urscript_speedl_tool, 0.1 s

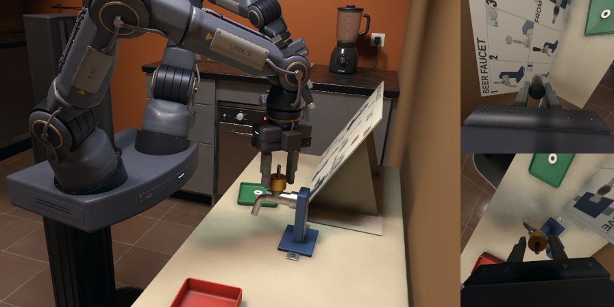R 109 356 781, -1 100 0, 91 1 41, 46. L 206 238 1135, 51 85 -10, -84 52 17, 30. Base. Camera 491, 1 36 93, 100 -3 0

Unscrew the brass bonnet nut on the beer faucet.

speedl(in_tool([0.000, 0.000, 0.000, 0.00, 0.00, 0.00]), a=5) # right
rq_move(194) # right
speedl(in_tool([0.000, 0.000, 0.000, 0.00, 0.00, 0.00]), a=5) # left
rq_move(204) # left
set_base([0.000, 0.000, 0.00])
